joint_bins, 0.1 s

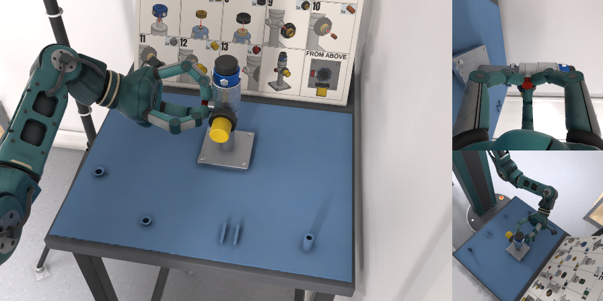R joints -4 24 80 -51 -82 102, 555 -202 101, 5 -100 0, -47 -2 88, 14, tips 0 -16 135, 13 7 136, -13 8 135. Torso joints 641. Base. Camera 14 -358 613, 65 16 -74, 23 -97 -1

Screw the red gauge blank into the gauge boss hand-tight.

128 122 130 114 152 166 0 128 128 128 128 128 128 128 128 128 128 128 128 128
